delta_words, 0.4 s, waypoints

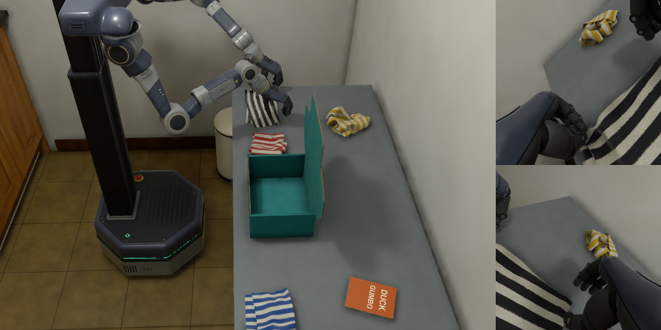R 105 1186 1545, 3 100 1, 98 -3 18, 42, tips 15 18 125, 21 76 126, 4 76 125, -13 76 122, -27 78 110. L 93 1215 1746, 4 100 -1, -99 4 12, 0, tips 16 -43 122, 20 -57 125, 4 -57 124, -12 -53 121, -28 -55 109. Base. Camera 2044, 0 69 72, 100 0 0

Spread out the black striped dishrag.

R left 17 up 2 near 7 cw 1 open 1t500501500i500499500m500500500r500500500l500500500 L left 1 tipaway 0t500492497i500506498m500500499r500500500l500499500 B500500500
